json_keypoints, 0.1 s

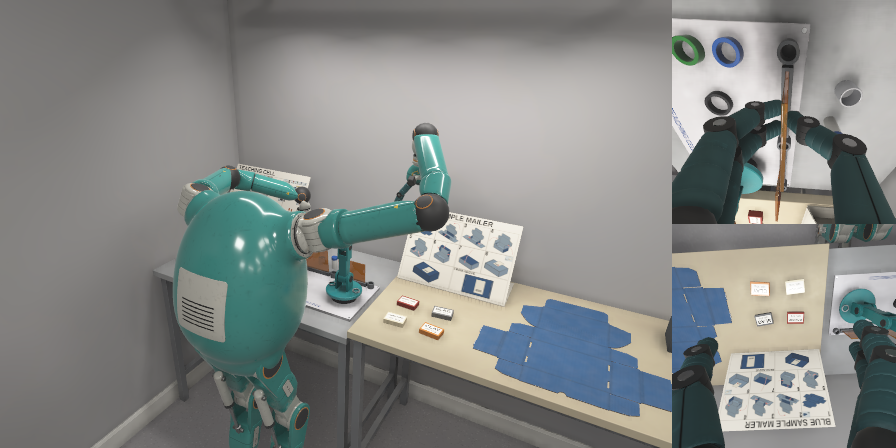R 306 -426 449, 0 1 -100, 0 100 1, 126, tips 0 -75 146, 12 74 147, -12 74 147. L 497 104 99, -5 -15 -99, 100 -1 -5, 0, tips 0 9 145, 12 -7 146, -12 -7 147. Base. Camera -992 -867 985, 80 45 -40, 49 -87 1
{"right": {"points": [306.1, -426.7, 568.6, 305.8, -498.7, 448.0, 305.5, -352.6, 449.3], "thumb": [0.0, -74.9, 145.6], "index": [11.5, 73.7, 146.7], "middle": [-11.5, 73.7, 146.7]}, "left": {"points": [502.5, 122.3, 217.7, 506.5, 104.3, 98.7, 486.6, 104.6, 99.7], "thumb": [0.0, 9.0, 145.1], "index": [11.5, -7.4, 145.9], "middle": [-11.5, -6.7, 146.8]}, "base": [0.0, 0.0, 0.000]}

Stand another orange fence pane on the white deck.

{"right": {"points": [306.1, -426.8, 568.6, 305.8, -498.8, 448.0, 305.5, -352.8, 449.2], "index": [11.5, 73.6, 146.8], "middle": [-11.5, 73.6, 146.8]}, "left": {"points": [502.3, 117.0, 215.8, 506.6, 103.2, 96.3, 486.1, 103.4, 97.2], "thumb": [0.0, -13.7, 132.2], "index": [11.5, 8.4, 138.2], "middle": [-11.5, 12.0, 137.0]}}
